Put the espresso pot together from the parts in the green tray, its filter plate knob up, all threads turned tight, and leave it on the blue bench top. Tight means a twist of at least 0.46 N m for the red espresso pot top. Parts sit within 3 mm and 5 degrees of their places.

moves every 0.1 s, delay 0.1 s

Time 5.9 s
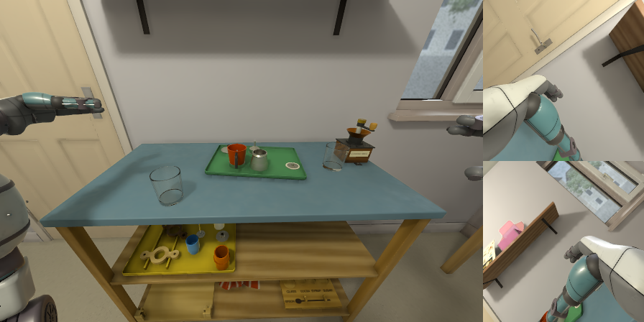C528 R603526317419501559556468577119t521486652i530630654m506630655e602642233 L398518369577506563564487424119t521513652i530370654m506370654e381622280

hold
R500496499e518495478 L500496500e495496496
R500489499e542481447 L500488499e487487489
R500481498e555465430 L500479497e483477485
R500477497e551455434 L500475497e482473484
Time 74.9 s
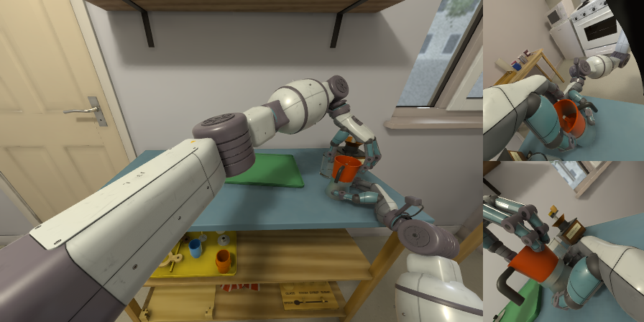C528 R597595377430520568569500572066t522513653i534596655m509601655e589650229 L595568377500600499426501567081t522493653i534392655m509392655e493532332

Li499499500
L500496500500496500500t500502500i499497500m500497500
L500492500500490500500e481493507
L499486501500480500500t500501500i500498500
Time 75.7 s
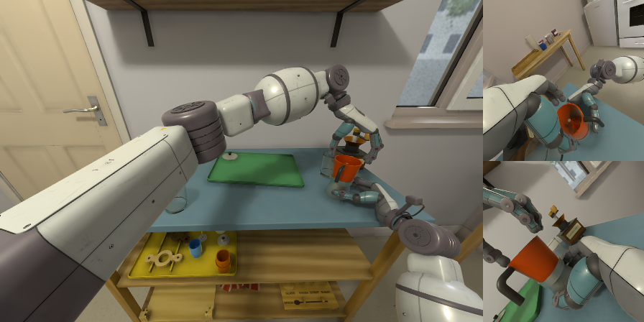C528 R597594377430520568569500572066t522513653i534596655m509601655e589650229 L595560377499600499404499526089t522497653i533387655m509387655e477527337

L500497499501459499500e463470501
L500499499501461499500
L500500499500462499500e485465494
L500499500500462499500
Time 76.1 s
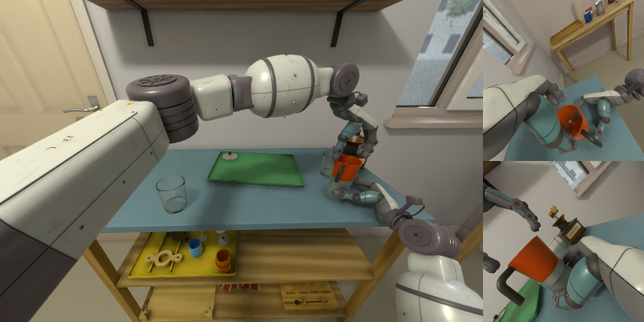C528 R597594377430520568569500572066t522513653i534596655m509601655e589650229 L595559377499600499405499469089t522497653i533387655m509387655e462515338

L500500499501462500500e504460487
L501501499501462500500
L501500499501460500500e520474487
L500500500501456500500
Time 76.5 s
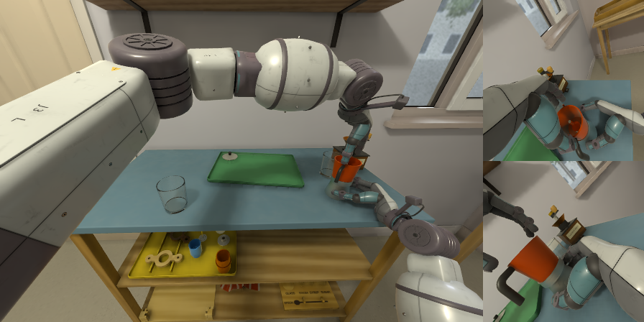C528 R597594377430520568569500572066t522513653i534596655m509601655e589650229 L595560377500600499435499424089t521497653i533387655m509387655e463500333

L500501499501454501500e539477481
L501500499501453501500
L502501499501453502500e550498483
L501505500500453502500e550524493
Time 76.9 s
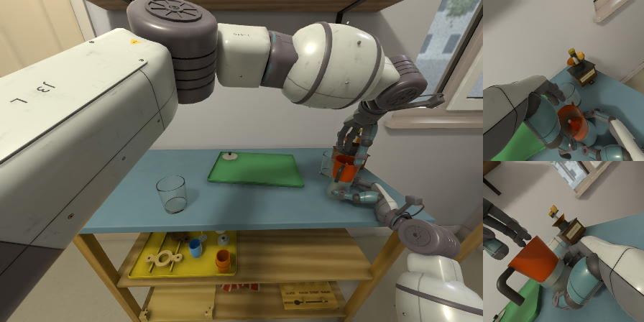C528 R597594377430520568569500572066t522513653i534596655m509601655e589650230 L595559377501600500495500400089t521497653i533387655m509387655e477492327

L500512500500455502500e547544499
L500520500500460502500e543552500
L500522499500468502500e537540496
L500517499501477502500
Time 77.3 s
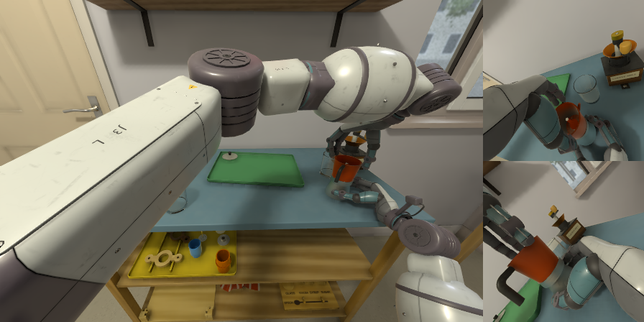C528 R597594377430520568569500572066t522512653i534596655m509601655e589650229 L595564377501600499553499415089t521497653i533387655m509387655e495506326

L500510499501486502500t500497500i500503500m500503500
L500504499t500493500i500506500m500506500
Lt500490500i500509500m500509500
L499501500500500500500t500497500i500501500m500501500
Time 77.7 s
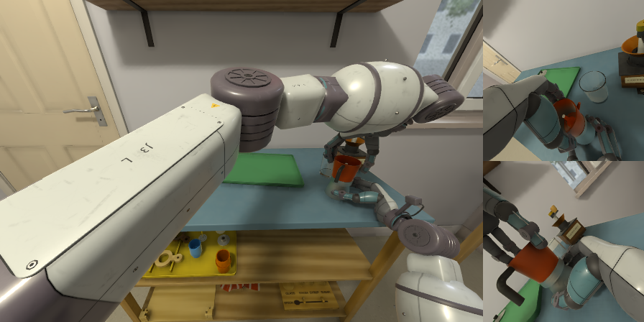C528 R597594377430520568569500572066t522512653i534596655m509601655e589650229 L595568377499600500567500425081t522492653i533392655m509391655e503513324

Lt500487500i500506500m500506499
Rt501530496i498487498 Lt501475498i499512500m500511498
Lt502464495i499518499m499517497
hold
L500500501500502500500t502465494i499520498m500518497
L500500501500507500500t502468495i499518498m500517497
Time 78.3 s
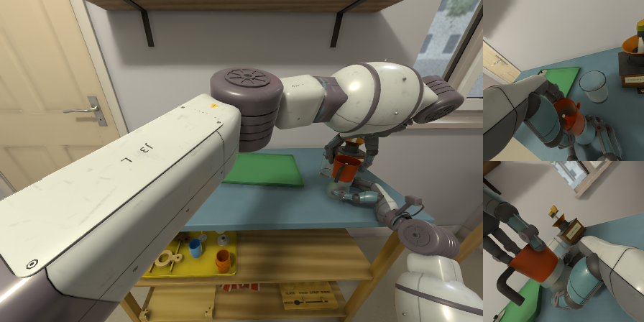C528 R597594377430520568569500572066t522512653i533596655m509601655e589650229 L595568377500600500567500425072t521487653i534395655m509395654e503513324

L500500501500513500500t502471496i499517499m500515498
L500500501500519500500t502473496i499515499m500513498
L500500500500523500500t502475497i499513499m500512498
L500500500500524500500t502477497m500511498e471505514
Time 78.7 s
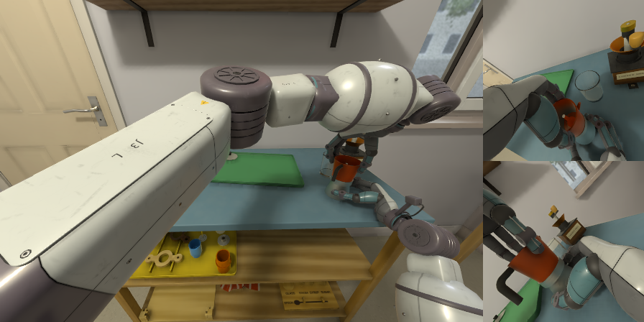C528 R597594377430520568570499572066t522512653i533596655m509601655e589650229 L595568377499600500553500415071t521487653i534395655m509396654e497512327

L500500501500524499500t502478497i499512499
L500500501500524499500t501479498m500510499
L500499501500522499500i499510500m500509499
L500499500500518499500t502480499
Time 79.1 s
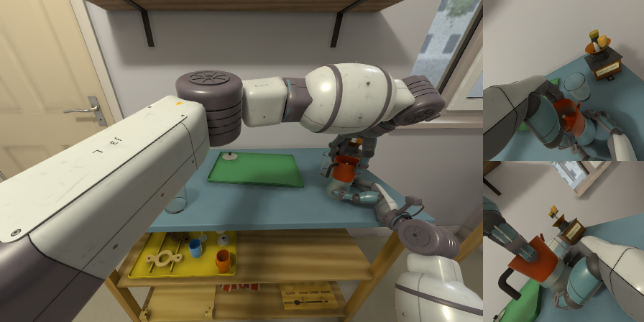C528 R597594377430520568570499572066t522512653i533596655m509601654e589650229 L595568377499600500520500402072t521488653i534396654m509396654e486513332

L500499500500512499500
hold
Lt501478498i499511499
Lt501477497m500510498
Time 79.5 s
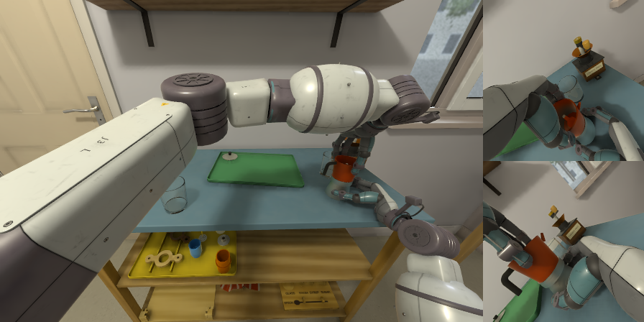C528 R597594377430520568570499572066t522512653i533596655m509601654e589650229 L595568377500600500502500400072t522488653i534395655m509396655e480514334

Li499512499
L500500501500502500500
L500499501500507500500t502478498i499511500
L500499500500513500500
L500499500500519500500t501480499i499510500m500508499
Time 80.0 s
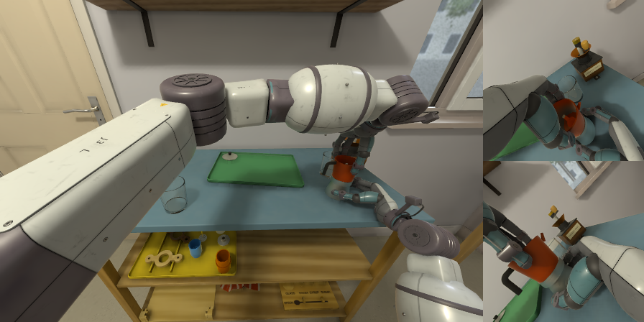C528 R597594377430520568570499572066t522512653i533596655m509601654e589650229 L595568377500600500498500400072t522488653i534396655m509396654e479514334

L500500501500522499500e479505507
Re499501501 L500500501500524499500t501479498
L500500501500524499500t502477498i499511499m500509499e478506506
L500500501500524499500t502476497m500510498
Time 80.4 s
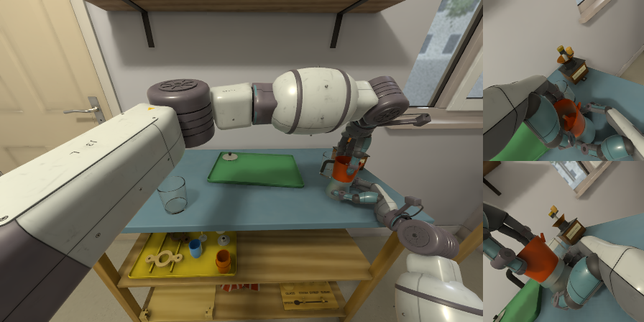C528 R597595377430520568570499572066t522512653i533596655m509601654e589650229 L595569377500600500468500405072t521488653i533395655m509396654e471517337

L501499501500522499500
L501500501499517500500
L501499500500511500500t501478498m500509499
L501499500500506499500
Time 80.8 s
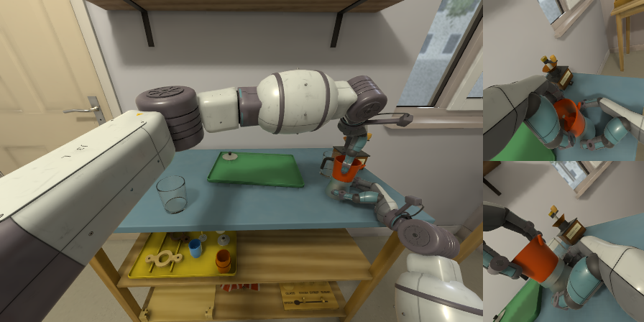C528 R597594377430520568570499572066t522513653i533596655m509601654e589650229 L595568377499600500441499419072t522488653i533396655m509396654e465520339

hold
Lt501480499i499510500m500508499
hold
L501499500500502500500
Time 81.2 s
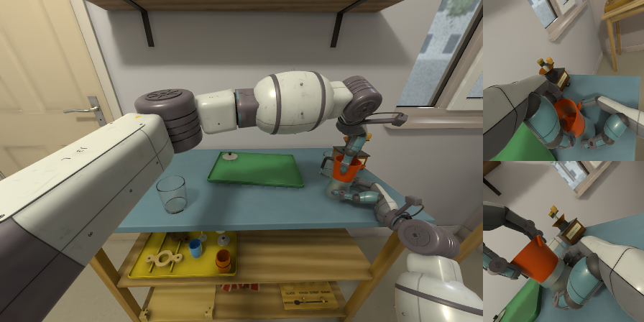C528 R597594377430520568570499572066t522512653i533596655m509601654e588650229 L595568377500600500437500422072t522488653i533396655m509396655e463521339

L500500500500506500500t501478498
L500500500500512499500t501476497i500511499m500509498e494504502
L500500501500519499500t501475497m500510498
L501500500500523499500
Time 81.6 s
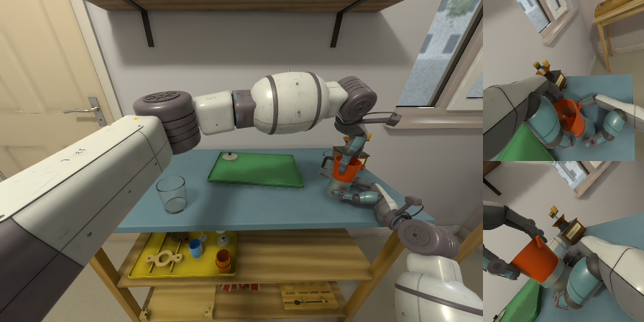C528 R597594377430520568570499572066t522512653i533596655m509601654e588650230 L595568377500600500428500431072t522488653i533396655m509396654e462522339

L501500500500524500500t501477498m500509499
Rt500531496i499486498 L501500500500524500500
L501500500500524499500t501479498e503514502
L501500500499522499500
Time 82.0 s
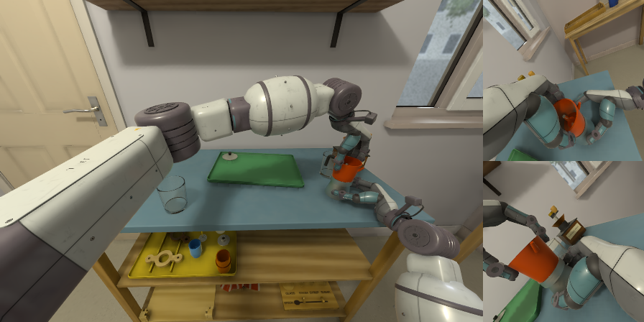C528 R597594377430520568570499572066t522512653i533596655m509601654e588650229 L595568377499600500409499459072t522488653i534396655m508396655e461528340

L501500500499518499500t499479498i499510499
L501500500500512500500m501507499
L501500499500506500500t497479498
Lt496480498
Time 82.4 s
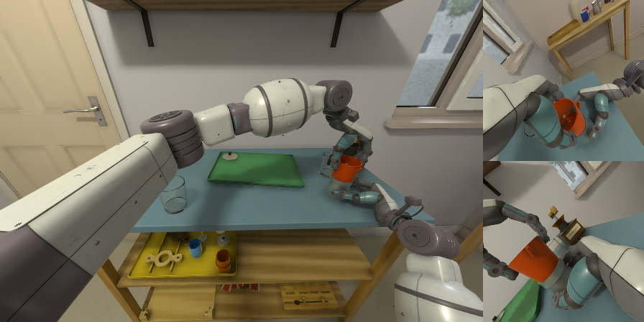C528 R597594377430520569570499571066t522512653i533596655m509601654e588650229 L595568377500600500402500479072t525488653i533395654m508397655e462532340

hold
hold
L501499499500509499500
L501500499500516499500t495481498i500509500
L501500499499520500500
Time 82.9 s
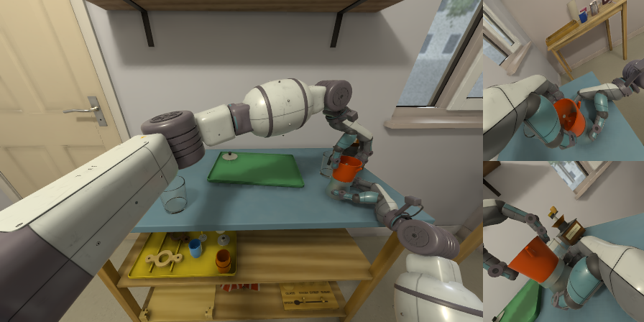C528 R597594377431520569570499571066t522512653i533596654m509600654e588650229 L595568377500600500401500483072t525488653i533395654m508397655e463533341

Rt499533495m500483496 L501500499499520500500t493481498m501506499e516505498
L501500499500515500500t492480498i501511500m501507499
hold
hold
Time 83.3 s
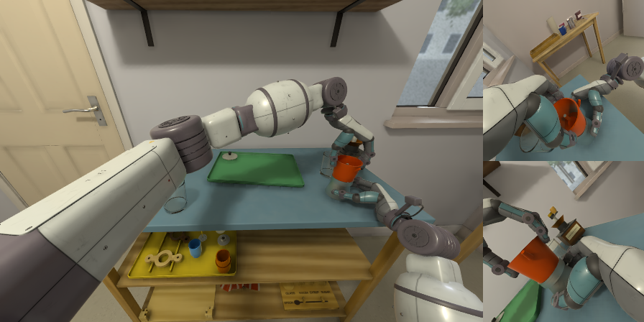C528 R597594376431520570571499570066t522512653i534595654m510600654e587650229 L595568377500600500400500506072t525488653i532395655m508398654e467535340

hold
Lt495490500i500506500m501503500
Lt501500500i499500500m500501500
Lt500501500i500499500m500499500
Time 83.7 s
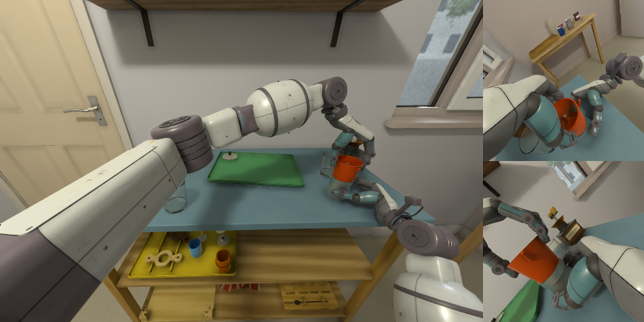C528 R597594377431520570571499570066t522512653i534595654m510600654e587650230 L595568377500600500400500506072t525489654i532394655m508398655e468535340

L500500499
Lt499499500i501499500m500498500
Lt499500500i500498500
Lt499504500i500495500m500494500
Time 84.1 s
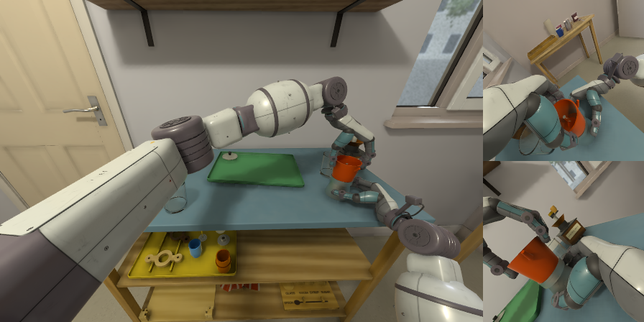C528 R597594377430520568570500572066t522512653i534596654m510600654e588650230 L595568377500600500400500508077t526491653i533393655m508396655e468536340

Lt497506500i500494500m501493500
Lt496505500i501496500
Lt497502500i501499500
L500498500t498502500i501498500m500496500
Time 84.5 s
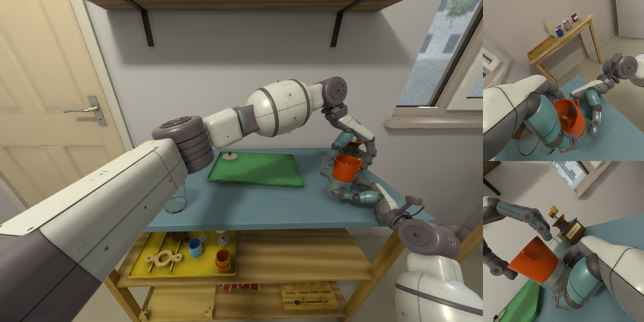C528 R597594377430520568570500572066t522512653i534596654m510600654e588650230 L595568377500600500400500508088t523497654i533388655m509389655e468536340

L500494500t499505500i500494500m500493500
Rt499517499i500493500m499492499 L500488500t499508500i500491500m500491500
Rt500501500i500499500m500499500 L500481500t500510500i500490500m500490500
Rt500499500i500501500m500501500 L500475500t500508500i500493500m500492500
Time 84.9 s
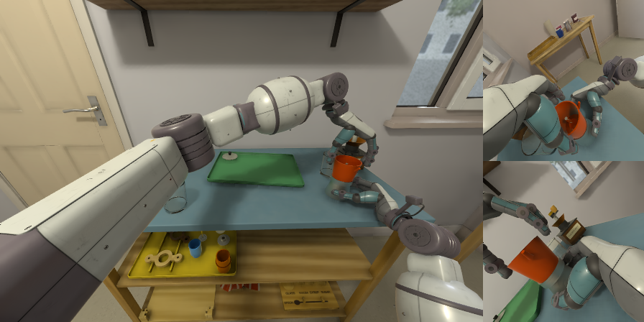C528 R597594377430520568570500572067t522511653i534596655m509600654e588650230 L595564377500600500400500509103t521503654i534380655m509381655e468534340

L501473500
Rt499500500i500501500m500501500 L500477500
Rt500499500i500501500 L500484500
Rt500496500i500505500m500504500 L500491501
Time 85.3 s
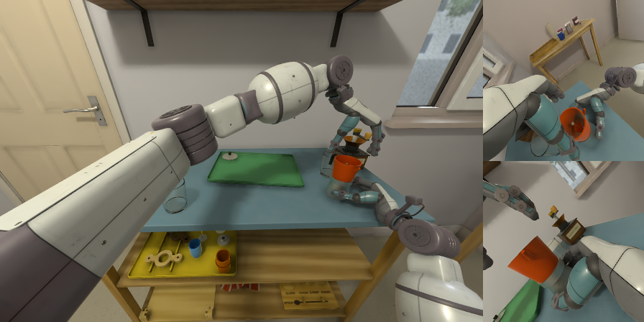C528 R597594377430520568570499572071t522509653i534598655m510602654e588650230 L595554377500600500400500509115t521510653i534375655m509375655e470529339

Rt500493500i500513500m500509500
Rt499492500i500514500m500512500
Rt499493500i500512500m500510500
Rt500497500
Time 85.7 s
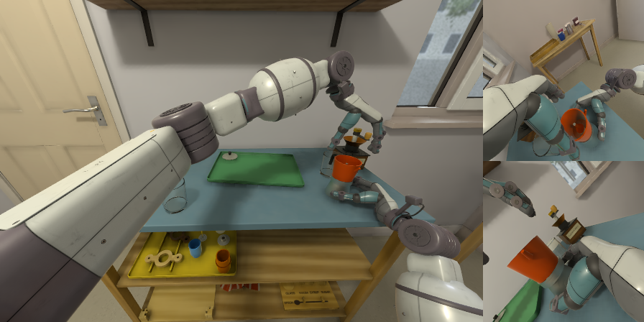C528 R597594377430520568569500572090t521502654i534611655m510612654e588650229 L595553377500600500400500508115t521510653i534375655m509375655e471528339

Rm499502500
Rt500501500 Li499499500m500503500
Lt500501499i496498499m498527496
Lt500503499i492497498m498552478
Lt500504499i492497498m499561451
